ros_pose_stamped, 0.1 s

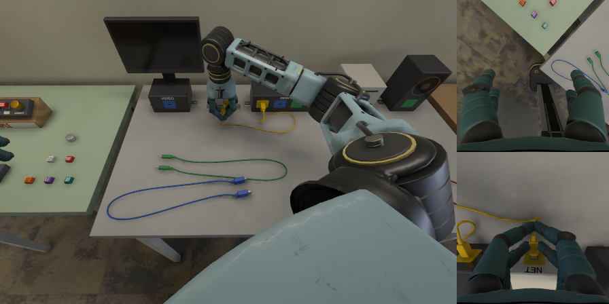R 494 -350 47, -3 -4 -100, 64 77 -5, 0, tips 19 -2 130, 19 6 132, -19 13 130, -19 -11 131. L 489 174 263, 0 0 -100, 0 -100 0, 112, tips 19 66 131, 19 -66 131, -19 -66 131, -19 66 131. Base. Head -40 55. Camera 109 -47 526, 44 -37 -82, -64 -77 0
right_pose: {position: {x: 0.4939, y: -0.3502, z: 0.0472}, orientation: {x: -0.340, y: -0.940, z: 0.025, w: 0.007}}
right_gripper: {position: 0.0000}
right_thumb: {thumb_x: 0.0187, thumb_y: -0.0022, thumb_z: 0.1302}
right_index: {index_x: 0.0186, index_y: 0.0061, index_z: 0.1320}
right_middle: {middle_x: -0.0186, middle_y: 0.0131, middle_z: 0.1302}
right_ring: {ring_x: -0.0186, ring_y: -0.0106, ring_z: 0.1306}
left_pose: {position: {x: 0.4888, y: 0.1735, z: 0.2627}, orientation: {x: -1.000, y: 0.000, z: 0.001, w: 0.000}}
left_gripper: {position: 0.1117}
left_thumb: {thumb_x: 0.0186, thumb_y: 0.0661, thumb_z: 0.1310}
left_index: {index_x: 0.0186, index_y: -0.0661, index_z: 0.1310}
left_middle: {middle_x: -0.0186, middle_y: -0.0661, middle_z: 0.1310}
left_ring: {ring_x: -0.0186, ring_y: 0.0661, ring_z: 0.1310}
base: {forward: 0.0000, left: 0.0000, turn_left: 0.000}
head: {pan: -0.698, tilt: 0.961}

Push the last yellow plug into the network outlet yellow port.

right_pose: {position: {x: 0.5011, y: -0.3563, z: 0.0476}, orientation: {x: -0.340, y: -0.940, z: 0.025, w: 0.006}}
right_thumb: {thumb_x: 0.0181, thumb_y: 0.0338, thumb_z: 0.0987}
right_index: {index_x: 0.0186, index_y: -0.0422, index_z: 0.0769}
right_middle: {middle_x: -0.0186, middle_y: -0.0343, middle_z: 0.0844}
right_ring: {ring_x: -0.0186, ring_y: 0.0371, ring_z: 0.0829}
left_pose: {position: {x: 0.4888, y: 0.1737, z: 0.2627}, orientation: {x: -1.000, y: 0.000, z: 0.001, w: 0.000}}
base: {forward: 0.0001, left: 0.0000, turn_left: 0.000}
